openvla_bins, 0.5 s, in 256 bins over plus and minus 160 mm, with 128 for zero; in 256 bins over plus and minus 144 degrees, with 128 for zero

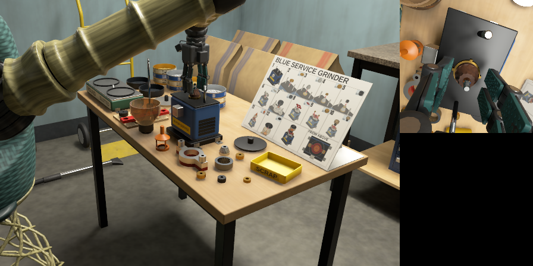R -17 -163 1369, -2 91 41, 82 -22 53, 47. Base. Camera 611, 2 -91 -41

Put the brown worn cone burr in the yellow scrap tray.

128 137 132 128 128 128 107 128 128 128
